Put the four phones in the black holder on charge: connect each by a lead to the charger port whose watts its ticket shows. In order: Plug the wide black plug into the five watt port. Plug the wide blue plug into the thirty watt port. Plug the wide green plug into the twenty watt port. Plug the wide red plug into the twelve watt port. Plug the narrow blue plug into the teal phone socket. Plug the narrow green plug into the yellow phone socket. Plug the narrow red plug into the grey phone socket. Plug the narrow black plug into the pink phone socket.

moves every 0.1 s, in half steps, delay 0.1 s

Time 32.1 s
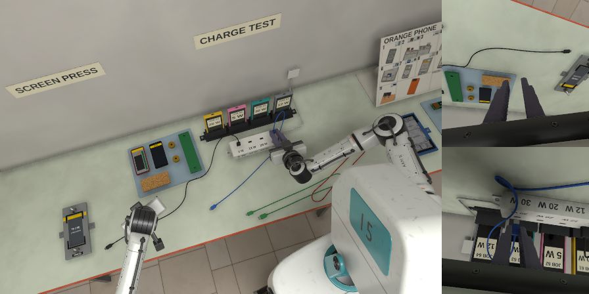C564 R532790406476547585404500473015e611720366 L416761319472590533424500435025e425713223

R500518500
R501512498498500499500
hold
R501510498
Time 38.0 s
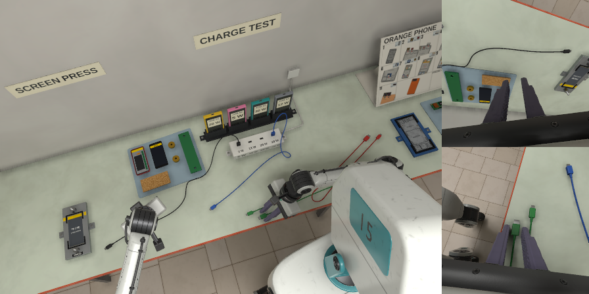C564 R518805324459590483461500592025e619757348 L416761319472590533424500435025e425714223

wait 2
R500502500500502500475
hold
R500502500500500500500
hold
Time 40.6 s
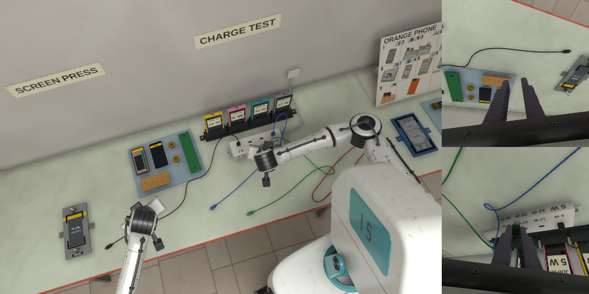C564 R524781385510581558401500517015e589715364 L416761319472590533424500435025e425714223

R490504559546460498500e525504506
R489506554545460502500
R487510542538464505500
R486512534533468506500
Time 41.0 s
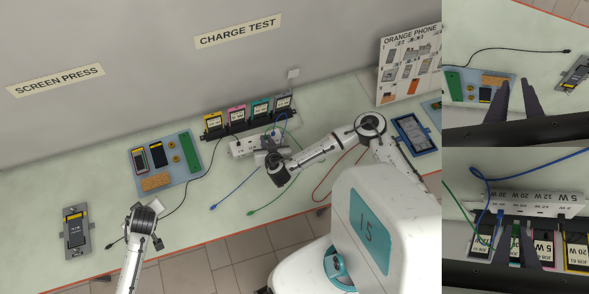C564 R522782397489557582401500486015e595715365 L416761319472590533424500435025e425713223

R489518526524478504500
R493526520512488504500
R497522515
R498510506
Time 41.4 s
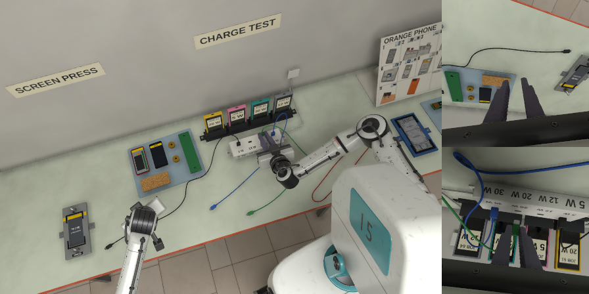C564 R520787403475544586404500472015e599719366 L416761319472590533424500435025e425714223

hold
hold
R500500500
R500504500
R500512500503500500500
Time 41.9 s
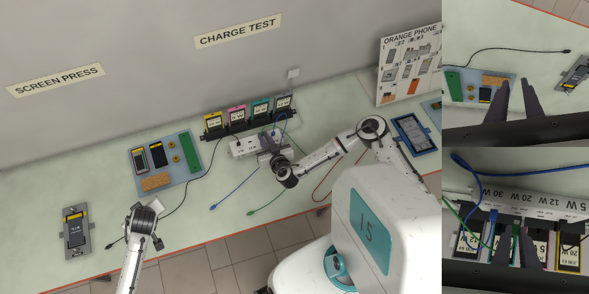C564 R520788403475544586404500472015e599720365 L416761319472590533424500435025e425714223

R501516498e490506498
R501516498
R500514500498500499500
R500518500496500499500
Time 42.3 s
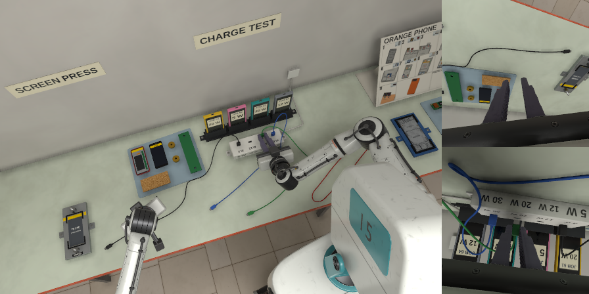C564 R520791403476543587404501472015e597722365 L416761319472590533424500435025e425714223

R498514499
R501510498
hold
hold
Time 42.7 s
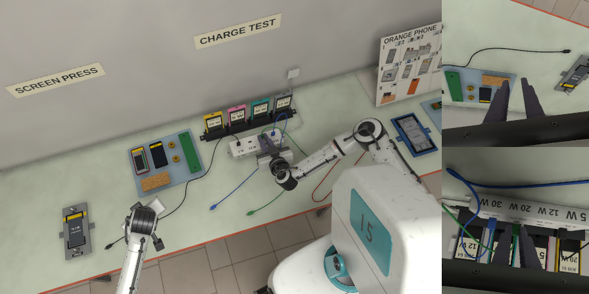C564 R520792403475544587404500473015e597723365 L416761319472590533424500435025e425714223

R501516498
R500524500497500498500
R501528498494500498500
R501532498490500498500
R501526498
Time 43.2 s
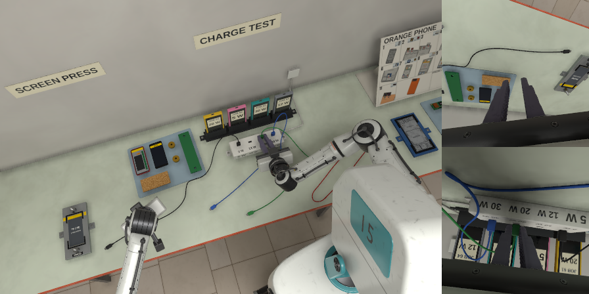C564 R520794403476544587404500473015e597724364 L416761319472590533424500435025e425714223

R501524498
R501514498497498498500
R501502498500498500500
R500500500500500500500e497494500
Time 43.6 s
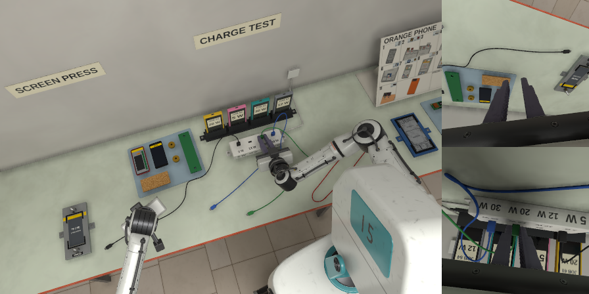C564 R520794403476544587404501473015e597724364 L416761319472590533424500435025e425714223

R500500500
hold
hold
R500500500500500500510
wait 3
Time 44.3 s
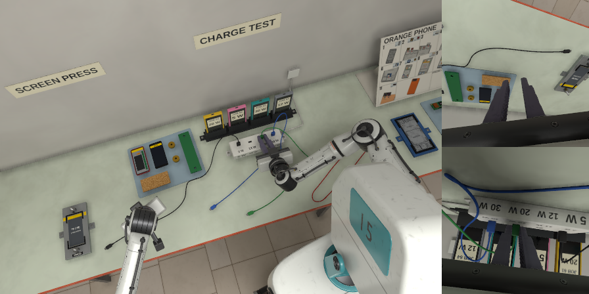C564 R520794403476544587404500473015e596724364 L416761319472590533424500435025e425713223

hold
hold
R504494491
R509484472
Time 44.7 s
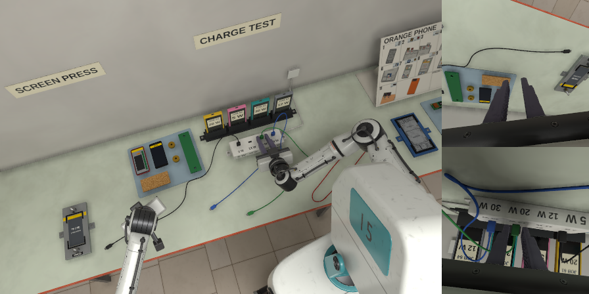C564 R520794403476544587404500473025e596724364 L416761319472590533424500435025e425713223

R521474459498496499500
R535466449492490497500e545466512
R545468453483480493500e573444514
R550480464474466489500e606428508
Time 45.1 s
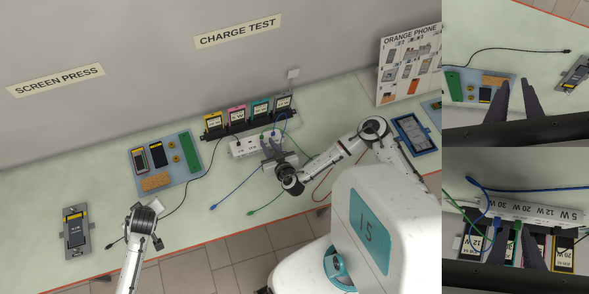C564 R525788395473546585405501469025e602720366 L416761319472590533424500435025e425713223

R553488473467458484500
R556492476466456479500e634434479
R558494480467456477500e626446466
R560494484468456475500e603454460
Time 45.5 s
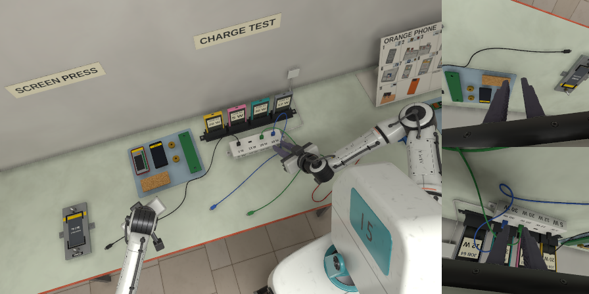C564 R536785388459567562418502443025e628705365 L416761319472590533424500435025e425714223

R562494487472456473500e578450462
R565496491475456473500e546446469
R567498495479458471500
R570500498483458469500e521478483
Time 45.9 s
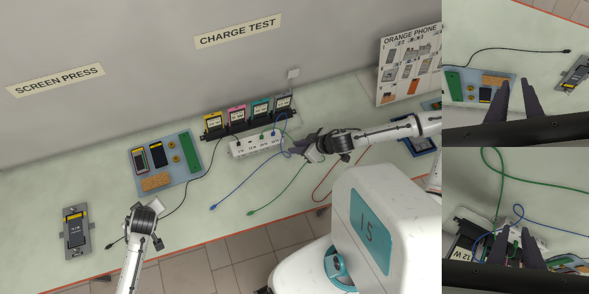C564 R550784385458585532441501419025e646694357 L416761319472590533424500435025e425713223

R577502498482458466500e522512489
R582502498484456464500e515528496
R587504502487454462500e504518501
R590506507491454460500
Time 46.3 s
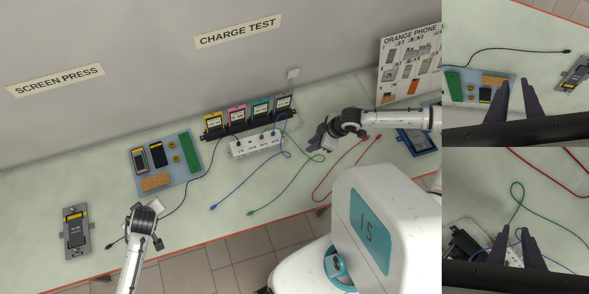C564 R566784385473596509469501405025e651694354 L416761319472590533424500435025e425714223

R592506511494454459500e490506508
R595506515499454460500
R597508519503456461500
R596510523506456460500e503506500
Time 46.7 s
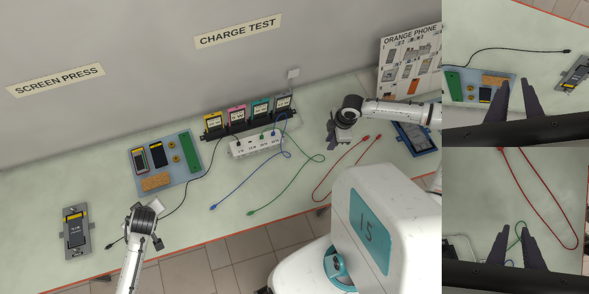C564 R587785388501600500504500400025e650695355 L416761319472590533424500435025e425713223

R594512526507456461500e506516499
R591516527511458464500e515518493
R582520526513460468500e516522491
R568522525514466473500e520522489
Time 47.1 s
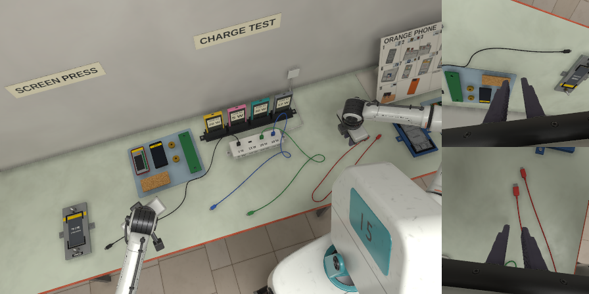C564 R607787393527596511536500407025e652698354 L416761319472590533424500435025e425714223

R550522520512474479500e516524491
R532526513506484487500e512524494
R518526505503494495500
R508514503
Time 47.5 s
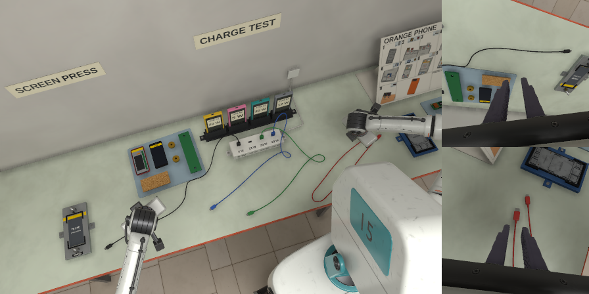C564 R619793397538589524554500416025e656703352 L416761319472590533424500435025e425713223

hold
R500500500
hold
R505508503502500497500
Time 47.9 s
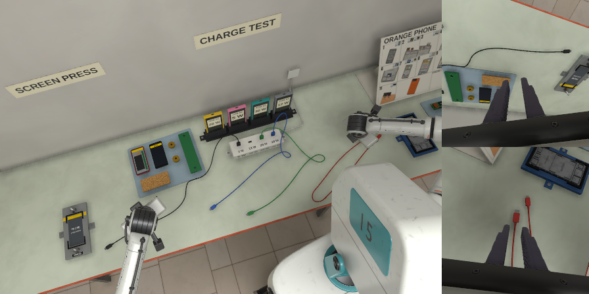C564 R620794398538589525555500416025e656704352 L416761319472590533424500435025e425714223

R522532513505500489500
R534548521508500486500
R530542521506498492500e496528502 Le500498500
R520526514
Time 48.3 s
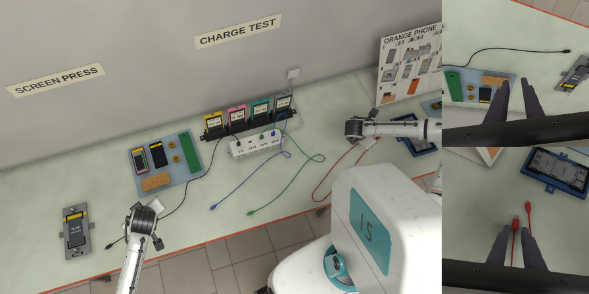C564 R625801401545585529555500416025e654706353 L416761319472590533424500435025e425714223

R514516508
R505508503
R502504501
hold
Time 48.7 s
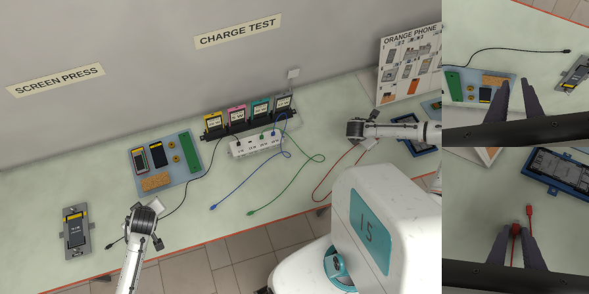C564 R627804402544585529555500417025e655709353 L416761319472590533424500435025e425713223

hold
R502502501500500500475
hold
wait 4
R498496499
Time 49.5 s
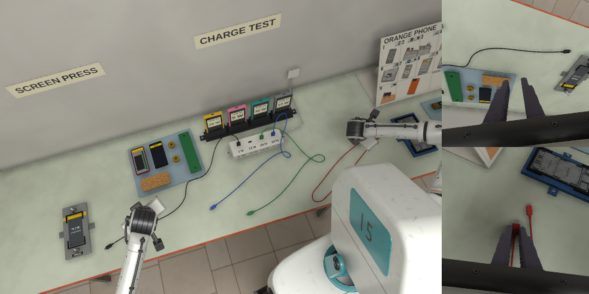C564 R627804402544585529555500417015e655709353 L416761319472590533424500435025e425713223

R491478499
R473456496500502500500
R445444488498506503500
R417442483494512508500
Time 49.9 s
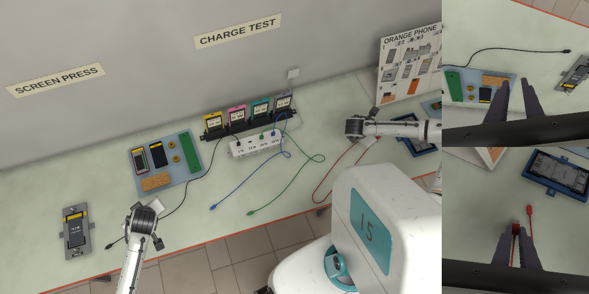C564 R623798402544585529554500416015e655708353 L416761319472590533424500435025e425713223

R397452477491522516500
R386462474488532524500e441482532
R379470474487538530500e441486529
R373474475489540534500e444494524
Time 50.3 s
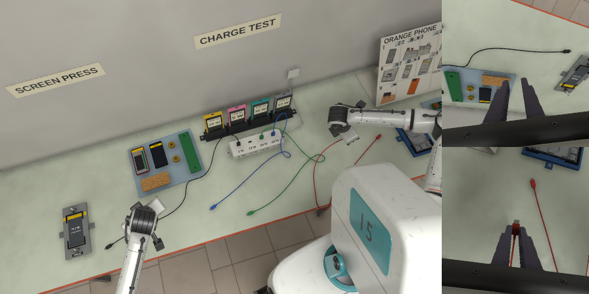C564 R600788397536592515538501407015e644704359 L416761319472590533424500435025e425713223

R372480477492542536500e456502518
R372482481494546540500e464506514
R373486482496546541500e472502509
R378490486500546542500
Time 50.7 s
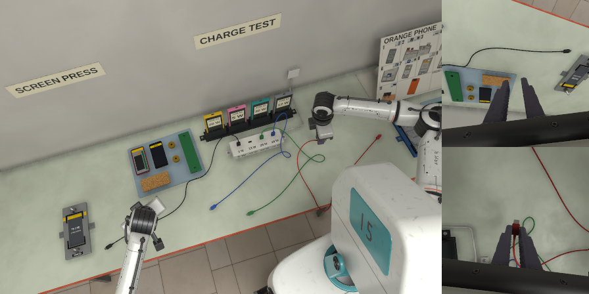C564 R572783392512599501504500400015e634704363 L416761319472590533424500435025e425713223

R382490491506546541500
R387492494509546540500
R395494497511546540500
R401496502514548539500
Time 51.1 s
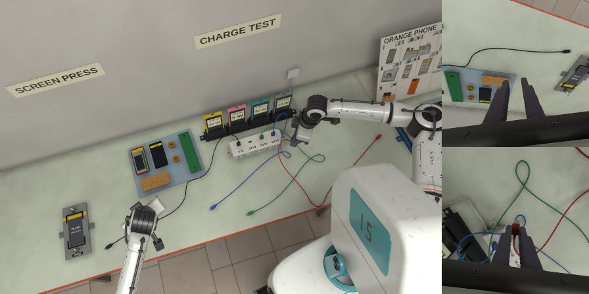C564 R546781390483598506470501405015e630706365 L416761319472590533424500435025e425714223

R409498508518548537500
R415500509522548535500
R423500509526546533500
R430502512527546531500
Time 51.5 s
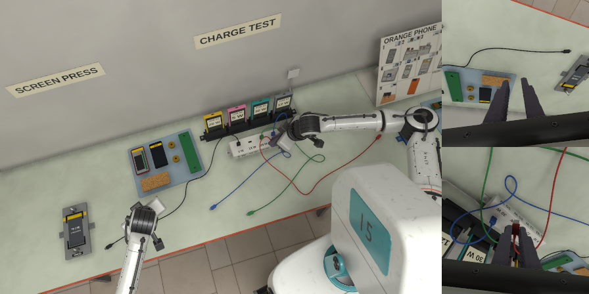C564 R527781391464589530438501422015e626710365 L416761319472590533424500435025e425714223

R437502517529548528500e438538505
R446504518532548525500e423542502
R455506522534546521500e417548496
R465508522533544518500e413552488
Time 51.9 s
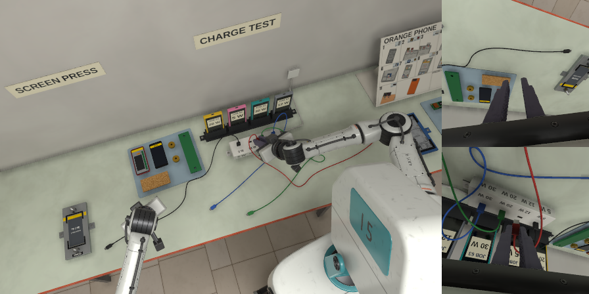C564 R514782394464571560414501448015e613718366 L416761319472590533424500435025e425713223

R476508520531538515500
R485514519525528510500
R489522516514516505500
R494524513506506502500
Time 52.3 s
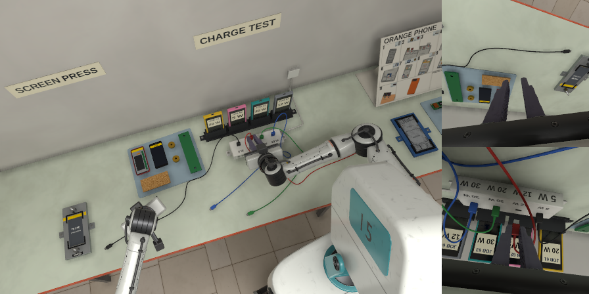C564 R509785398476554581404501471015e596728363 L416761319472590533424500435025e425713223

R497516508
hold
hold
R501506498499500502500
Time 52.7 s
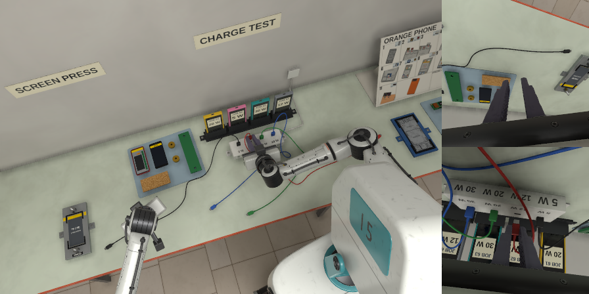C564 R508788400477553582404501473015e593731362 L416761319472590533424500435025e425713223

R502512497498500503500
R502516497
R498514499
R497514500498500499500
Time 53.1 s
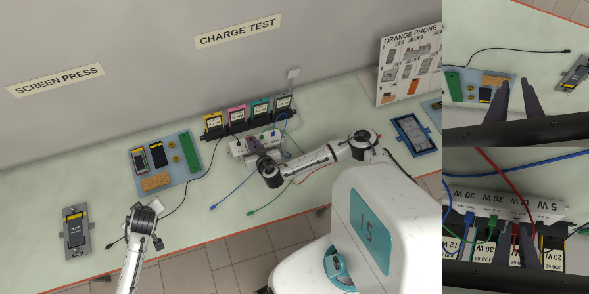C564 R508790399476553581404499473015e594732361 L416761319472590533424500435025e425713223

R500516500
R501514498
hold
hold
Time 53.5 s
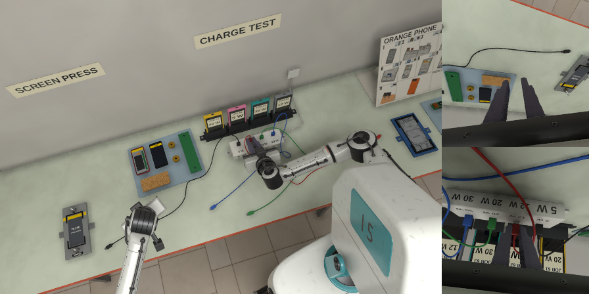C564 R508792399476553582404499473015e594734361 L416761319472590533424500435025e425713223

R500518500496500499500e497498500
R500526500
R501530498494500498500
R501532498492498497500
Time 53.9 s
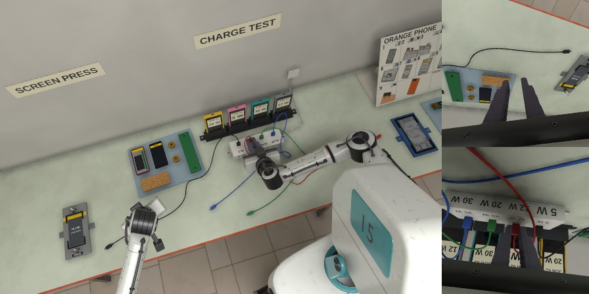C564 R508793399477553582404499473015e593734361 L416761319472590533424500435025e425713223

hold
hold
R501516498496500499500
R501506498500500500500
